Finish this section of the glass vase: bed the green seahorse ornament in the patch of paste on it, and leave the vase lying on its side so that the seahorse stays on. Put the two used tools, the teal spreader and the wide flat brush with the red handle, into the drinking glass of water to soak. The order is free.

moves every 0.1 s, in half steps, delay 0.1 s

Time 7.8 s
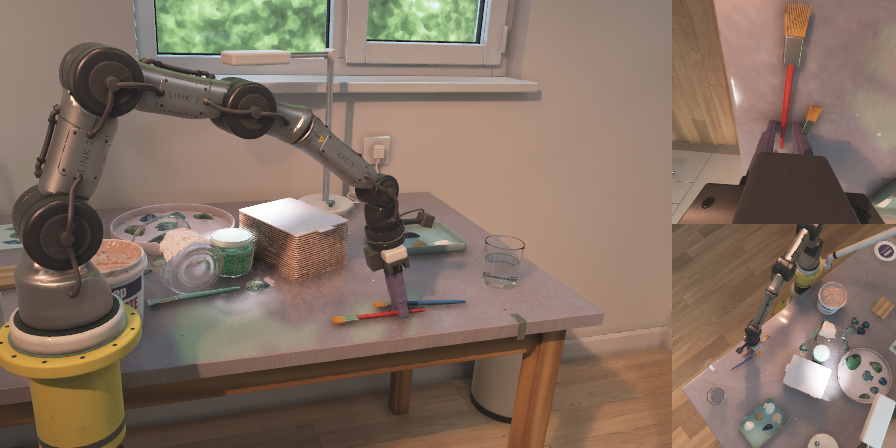C520 R539630497525597507471500596022e472532458

R500500500500500500478
hold
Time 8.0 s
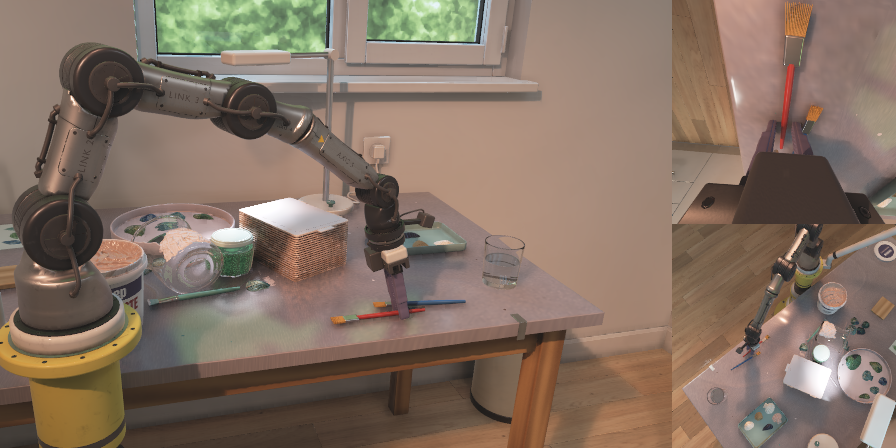C520 R539630497525597507471500596022e472532458

hold
hold
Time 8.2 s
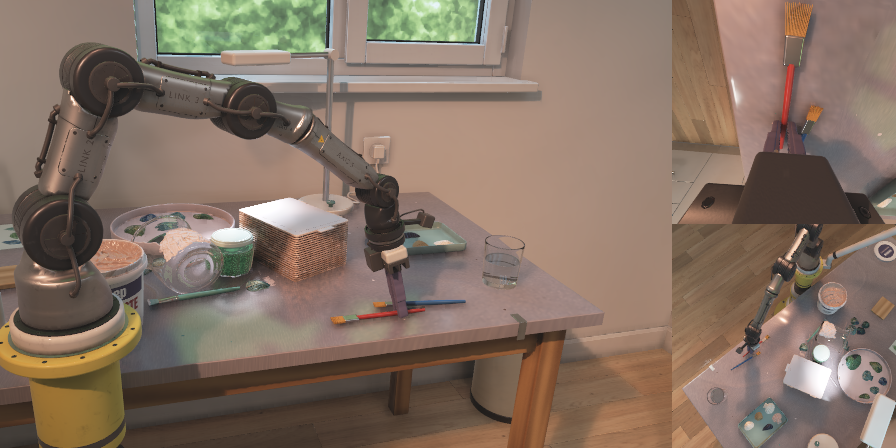C520 R539630497525597507471500596008e472532458

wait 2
R500484500
R503466501501502497500
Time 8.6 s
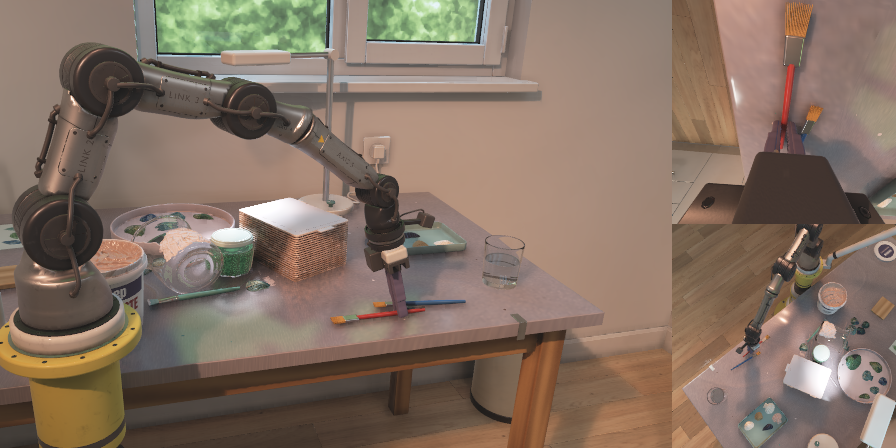C520 R539630497525597507471500596008e472532458

R511448504503504492500e481478491
R521438508506506484500e477478488
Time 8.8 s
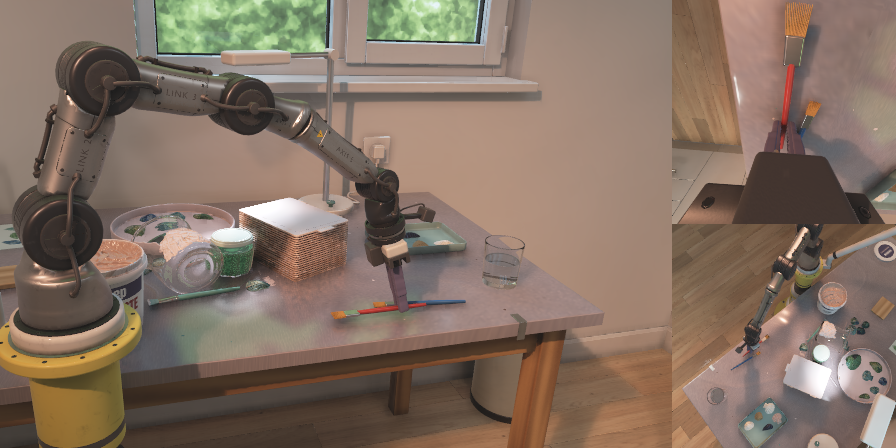C520 R539628497525596508471500596008e471530457

R534436513508510479500
R545438517510512474500
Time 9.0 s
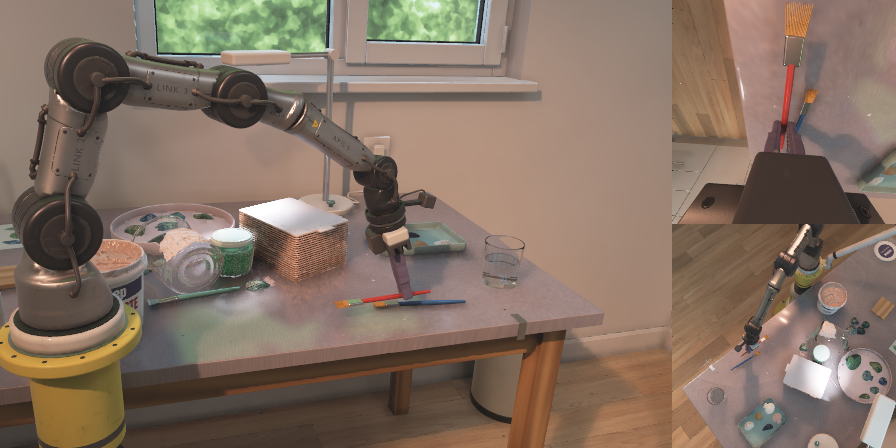C520 R541621498529595509473500596008e468527456

R555440519513512470500
R559444520513512470500
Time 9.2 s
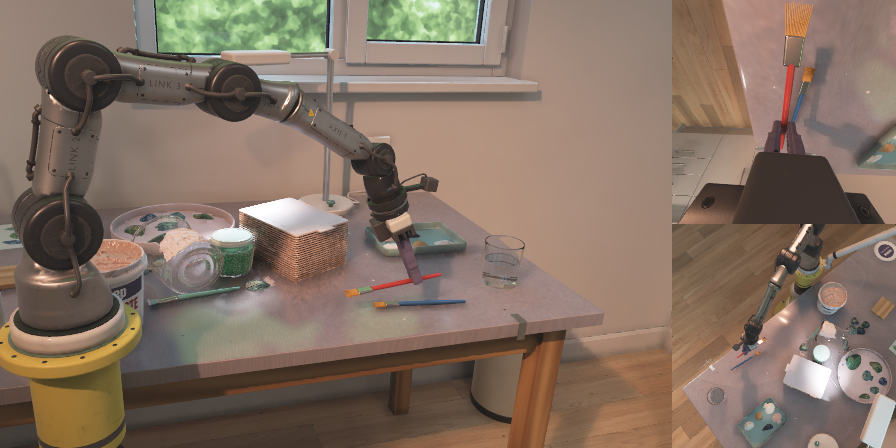C520 R545614500538592511477498597008e466525455

R563444522515512469500
R563446524514512467500
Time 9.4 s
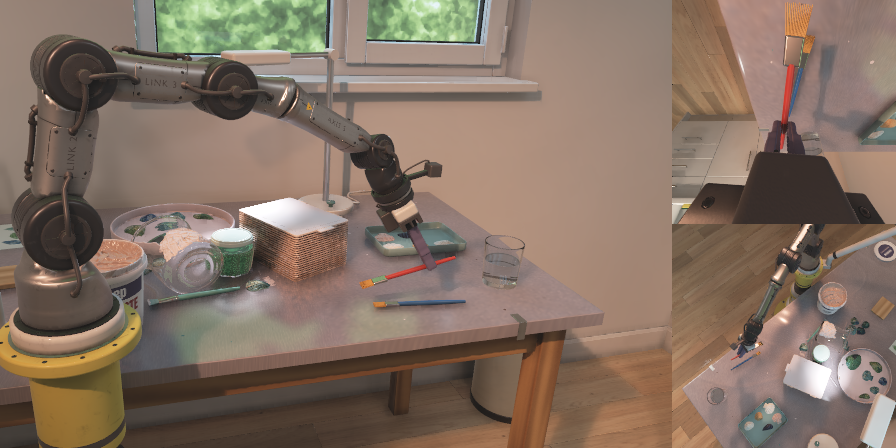C520 R553606503552585514482495598008e466525455

R563448524515510469500
R563448524517510468500
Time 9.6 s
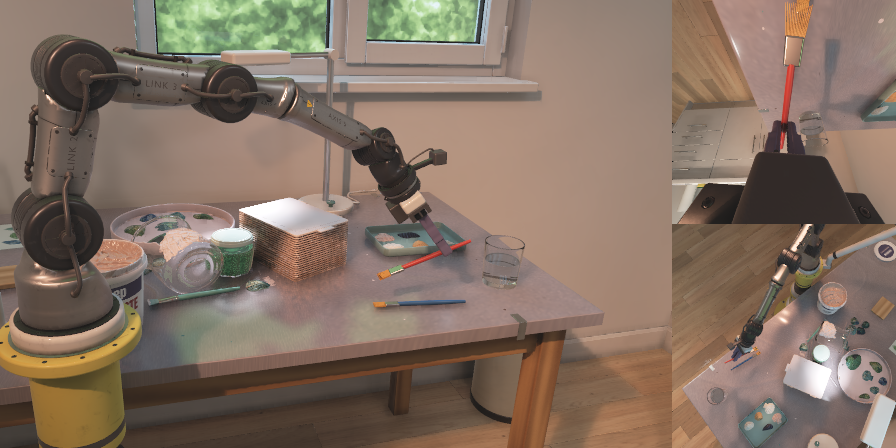C520 R560600505562577516486492599008e466527456

R563448522517510468500
R561450523517508470500e510532509
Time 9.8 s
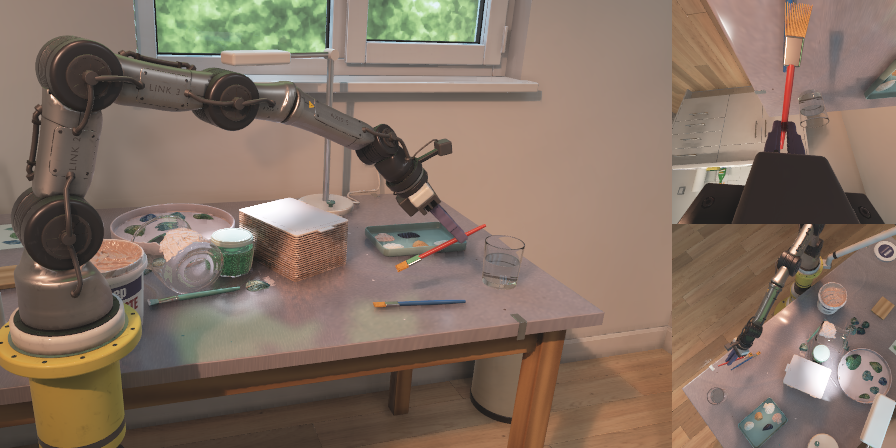C520 R567594508571568518488487598008e466530456

R563448524519508469500e518532512
R565450523519508469500e522540514
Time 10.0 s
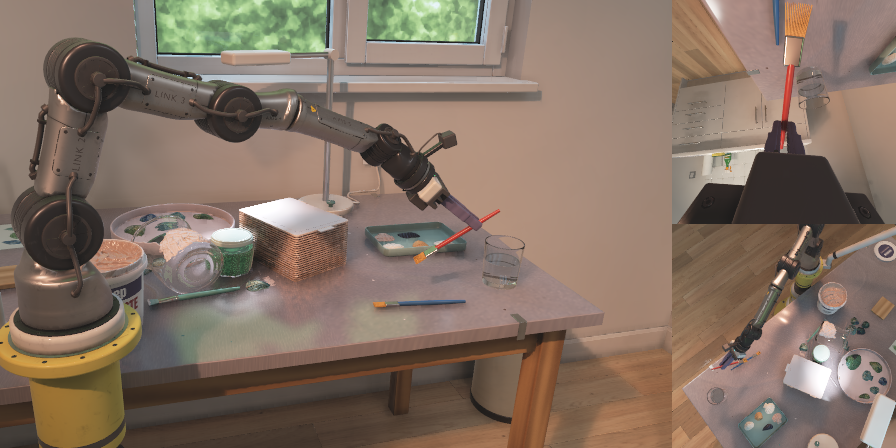C520 R574588511579558519489482598008e467533457

R567452523519506469500e527544516
R567452523519506469500e533536520
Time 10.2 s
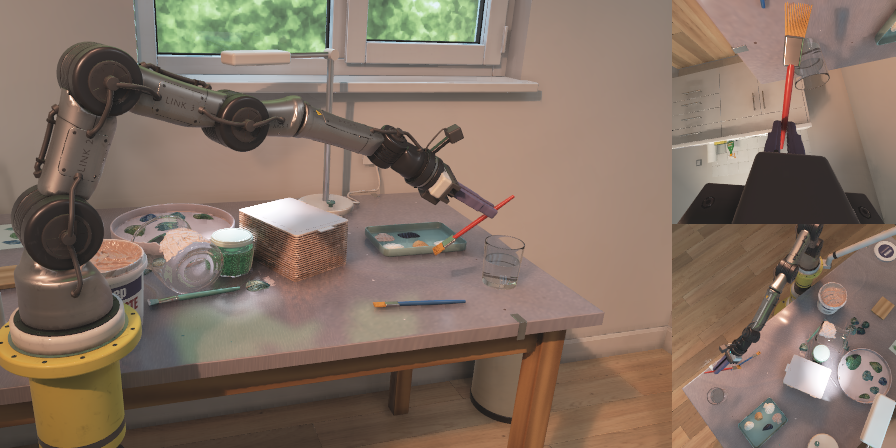C520 R581583514586547521490476596008e470537459

R568454524519506469500e538532522
R566458525519504469500e542534525
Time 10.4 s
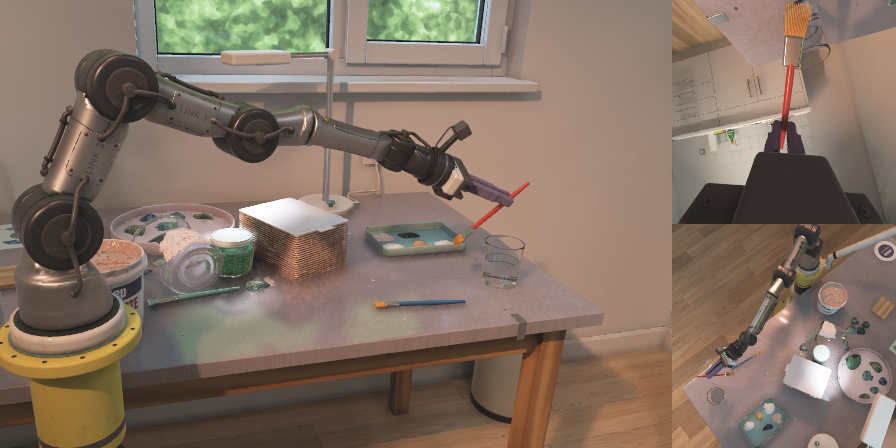C520 R589578516591536522489470595008e474541461

R566466525519504469500e546542525
R563478522520504471500e546550525
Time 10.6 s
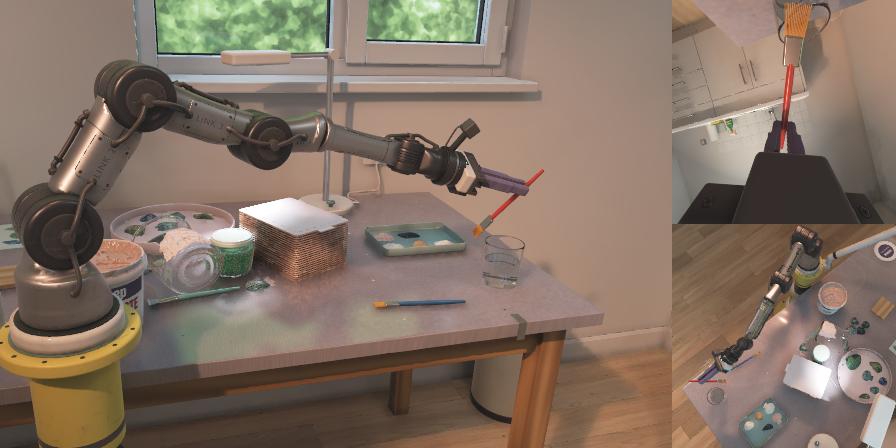C520 R596573519595524522487464592008e478545464

R547498516516502477500e539554520
R531514510511500484500e528550514
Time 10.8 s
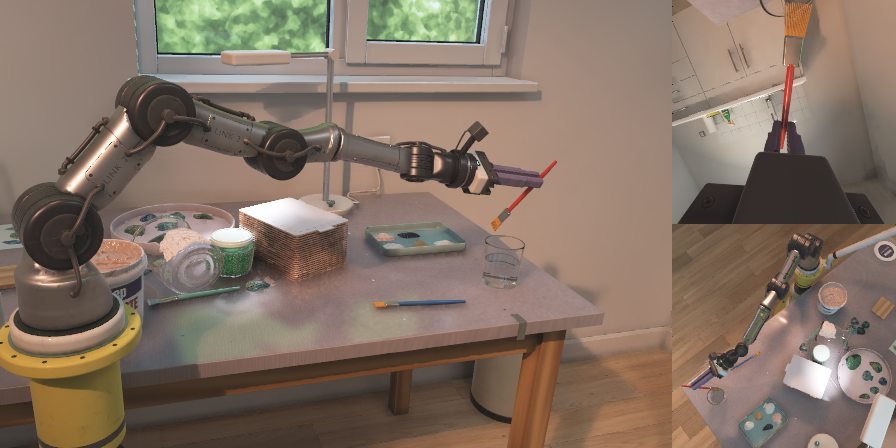C520 R602571521596514522485460591008e484550467

R518518505507500490500e517532508
R505514502e506512504
